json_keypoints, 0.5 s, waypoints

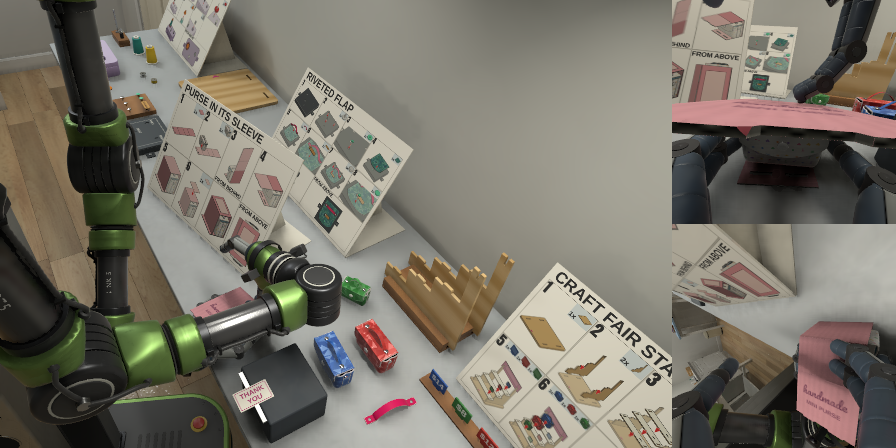R 303 78 988, -41 50 -76, 44 -63 -64, 99, tips 0 -59 146, 12 58 147, -12 57 147. L 295 40 899, 80 60 -7, 60 -80 0, 87, tips 0 52 145, 12 -53 147, -12 -52 147. Base. Camera 325 -553 1725, 17 71 -69, 98 -15 9
{"right": {"points": [351.5, 17.8, 1079.3, 276.3, 115.1, 1026.0, 328.7, 40.5, 949.3], "thumb": [0.0, -59.0, 145.5], "index": [11.5, 57.6, 146.7], "middle": [-11.5, 57.0, 146.7]}, "left": {"points": [199.7, -31.8, 906.9, 327.6, -2.3, 899.0, 262.8, 83.3, 898.8], "thumb": [0.0, 51.8, 145.2], "index": [11.5, -53.0, 146.5], "middle": [-11.5, -52.3, 146.6]}, "base": [0.0, 0.0, 0.000]}

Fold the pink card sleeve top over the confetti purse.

{"right": {"points": [356.0, 21.2, 1073.7, 279.3, 117.5, 1020.4, 330.0, 40.6, 943.5], "thumb": [0.0, -59.3, 145.0], "index": [11.5, 57.7, 146.5], "middle": [-11.5, 59.8, 146.6]}, "left": {"points": [199.3, -30.1, 905.9, 323.1, 3.8, 897.8, 267.9, 78.4, 897.6], "thumb": [0.0, 30.0, 144.2], "index": [11.5, -34.1, 146.5], "middle": [-11.5, -34.4, 146.6]}, "base": [0.1, 0.0, 0.000]}
